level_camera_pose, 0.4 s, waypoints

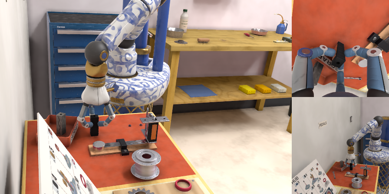R -129 515 935, -1 100 -1, 34 0 -94, 23, tips 0 -21 131, 16 9 130, -16 9 130. Base. Camera 555, 3 39 92, 100 -9 0
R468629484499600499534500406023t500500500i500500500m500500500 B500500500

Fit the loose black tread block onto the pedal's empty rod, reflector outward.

R471600484500600499533500406008t500515490i479488482m520488483
